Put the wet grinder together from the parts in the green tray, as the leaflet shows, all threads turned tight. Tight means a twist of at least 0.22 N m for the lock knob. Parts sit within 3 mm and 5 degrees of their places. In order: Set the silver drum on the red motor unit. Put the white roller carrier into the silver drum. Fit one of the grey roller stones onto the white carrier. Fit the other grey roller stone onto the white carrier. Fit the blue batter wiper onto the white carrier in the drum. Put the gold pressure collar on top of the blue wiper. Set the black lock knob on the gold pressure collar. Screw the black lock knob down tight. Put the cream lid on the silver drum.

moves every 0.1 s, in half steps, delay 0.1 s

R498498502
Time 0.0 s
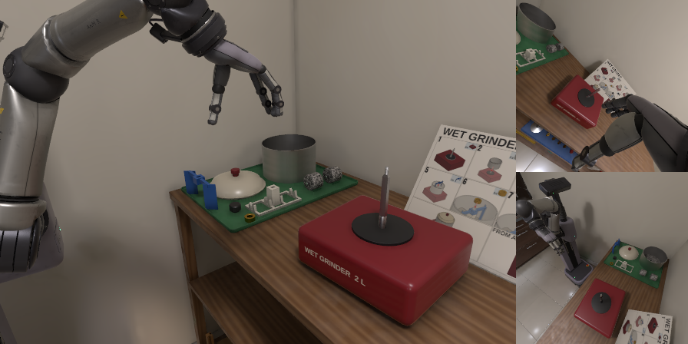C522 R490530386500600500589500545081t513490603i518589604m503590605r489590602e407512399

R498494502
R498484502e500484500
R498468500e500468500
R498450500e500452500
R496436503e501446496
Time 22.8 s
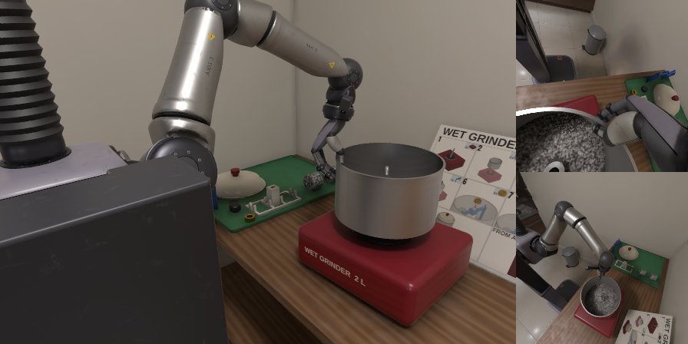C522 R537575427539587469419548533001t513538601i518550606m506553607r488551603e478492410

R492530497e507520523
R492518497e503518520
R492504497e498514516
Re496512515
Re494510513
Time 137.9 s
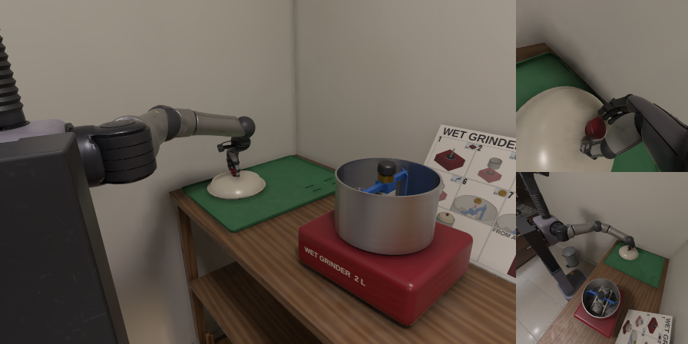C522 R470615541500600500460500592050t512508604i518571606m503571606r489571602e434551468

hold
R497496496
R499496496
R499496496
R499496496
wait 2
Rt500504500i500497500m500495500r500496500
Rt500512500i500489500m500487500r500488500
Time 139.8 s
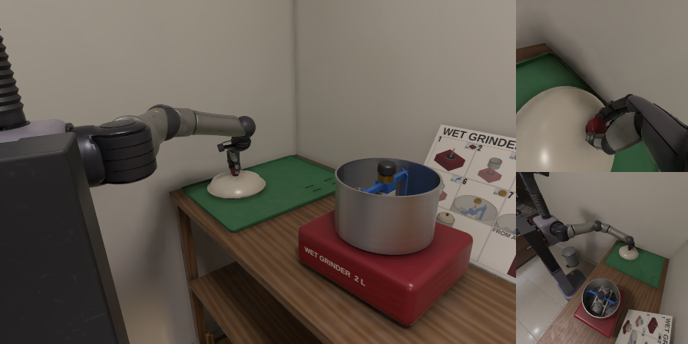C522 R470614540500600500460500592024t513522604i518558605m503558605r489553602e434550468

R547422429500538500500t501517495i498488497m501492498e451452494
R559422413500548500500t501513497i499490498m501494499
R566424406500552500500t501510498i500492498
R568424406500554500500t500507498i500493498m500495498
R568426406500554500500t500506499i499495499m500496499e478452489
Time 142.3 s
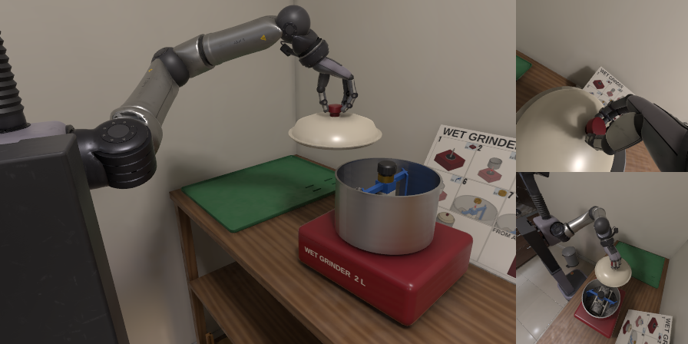C522 R540543446499600501600501509025t513520604i518557605m503557605r489551602e448518460

R573536397500558498500t501516496i500490497m501494498e585534485
R571538400498558498500t501514497i500491498e584538481
R561534411498550500500t501513497e578536478
R549528429500542500500t501512497i499492498
R528518456i499493498m500495498
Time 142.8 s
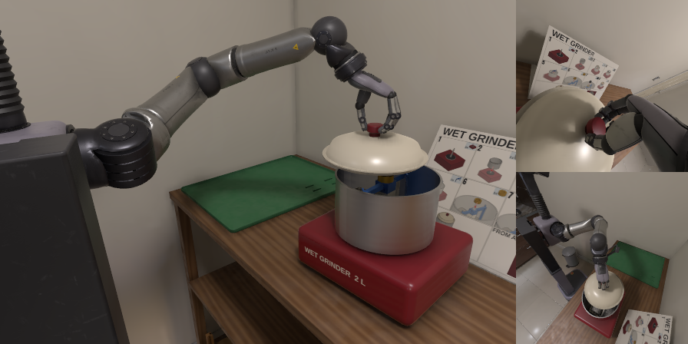C522 R556550425499600500594501466025t513520604i518557605m503557605r489551602e466524457

R511506478500512498500t500511498
R501500494i500494499
Rt501514496i500492498
Rt501515496
Rt501514497
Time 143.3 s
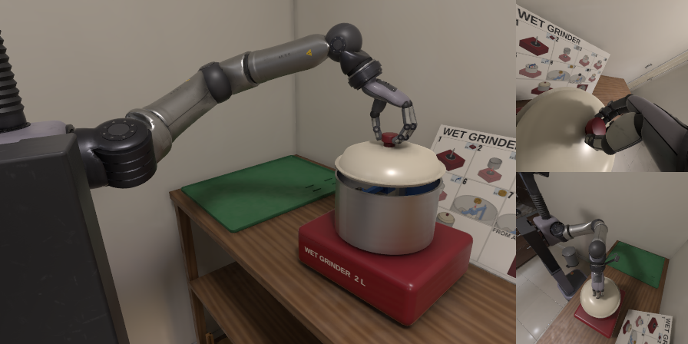C522 R560552419500600500590500456025t512519605i518557605m503557605r489551602e471526455

Rm501494498
Rt501515496
R494498501
Rt501513497
hold
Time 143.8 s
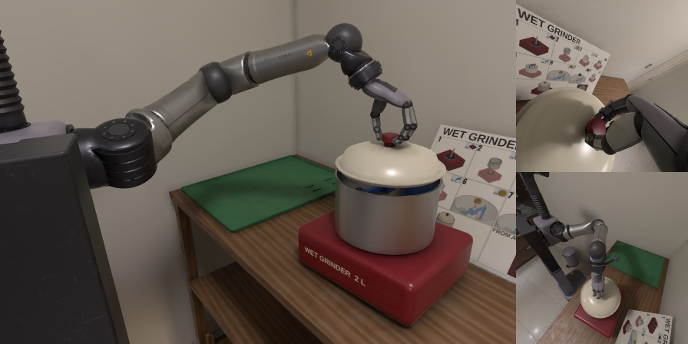C522 R560552419500600500590500456025t513520604i518557605m503557605r489551602e471527455

hold
R498496500
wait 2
R500504500503500506500t501512497i499493498m500495498
R500510500507500509500
R502516500
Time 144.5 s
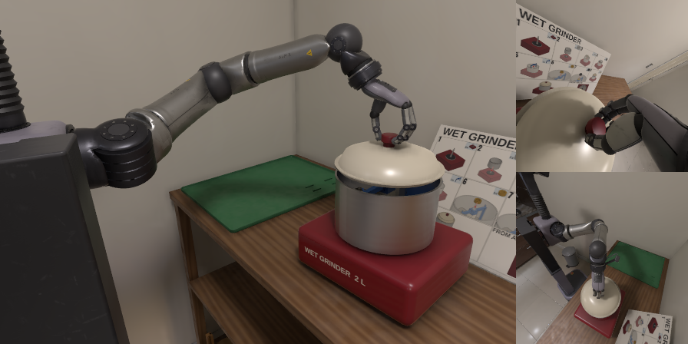C522 R560553419498600501590502456025t513520604i518557605m503557605r489551602e471526455

R500518500t501513496i500492498
R500516500500500500500t501515496m500494498
R498512500498500498500t501516496i499491498
R496510501497500494500t502519495i499489497m500493498
R492510501497500490500t502520495i499488497
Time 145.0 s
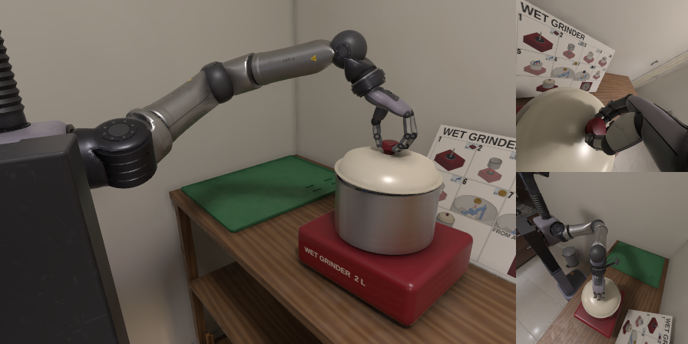C522 R561557419496600503590505456025t513520604i518557605m503557605r489551602e473526454

R492506501497500492500m501492498
Rt501518495
R496498501t501516496i499489498m501493498
Rt500513497i499491498
Rt500510497i500493498m500494498
Rt500508498i500494498m500495498
Rt500504499i500497499m500498499
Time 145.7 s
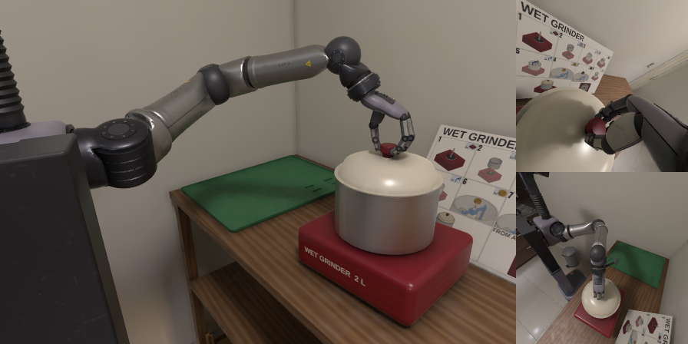C522 R560558420500600501590500456025t513519604i518557606m503557605r489551602e470528456

Rt500501500i500500501m500501500
Rt500499500i500502500m500502500r500502500
Rt500498500i500503500m500503500r500503500
Rt500497500i499504500m500504500r500505500
Rt500493500i499509500m500508500r500512500
Rt500490500i500511500m500511500r500518500
Rt500492500
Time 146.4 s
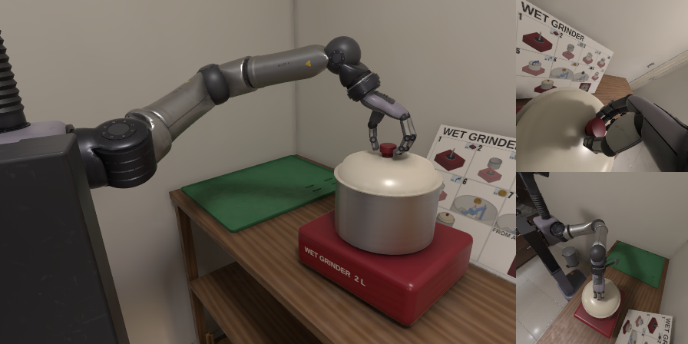C522 R560558420500600501590501456038t512514605i517564606m503564605r489559602e470528456

Rt500496500
hold
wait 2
R498484498
R496460499
R483436496
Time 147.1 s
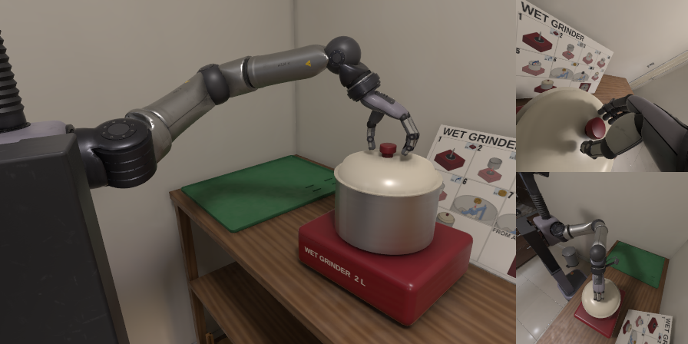C522 R560557420500600501590501456050t512508605i518571606m503571605r489571602e470527456

R459422493e482480502
R430424487e463480513
R405434482e446484521
R399448481e440486522
R409460484
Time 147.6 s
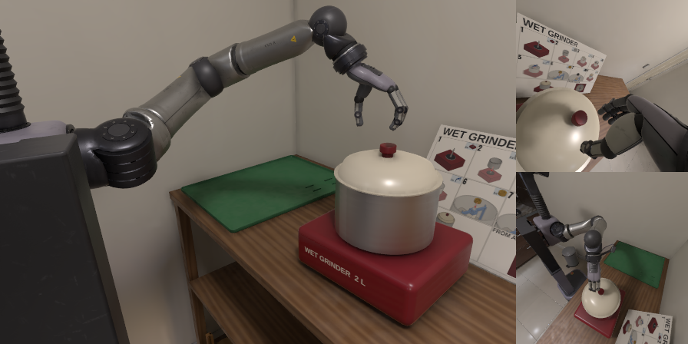C522 R551543418500600501590500456050t512508605i518571606m503571605r489571602e465523457

R434474489
R465486493
hold
hold
hold
